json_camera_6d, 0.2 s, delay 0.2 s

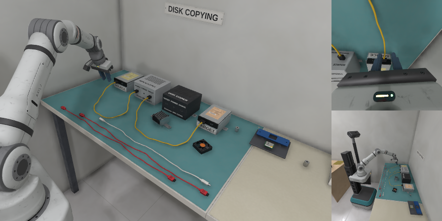R -327 -177 1245, 9 62 78, -90 -28 33, 27. Base. Camera 637, 7 -84 -54
{"arm": {"position": [-0.327, -0.177, 1.245], "rotation": [-0.424, 0.734, -0.531, -0.901, -0.284, 0.327], "gripper": 0.027}, "base": [0.000, 0.000, 0.000]}

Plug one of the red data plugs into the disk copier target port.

{"arm": {"position": [-0.398, -0.139, 1.175], "rotation": [-0.021, 0.801, -0.599, -0.997, -0.058, -0.042], "gripper": 0.021}, "base": [0.000, 0.000, 0.000]}
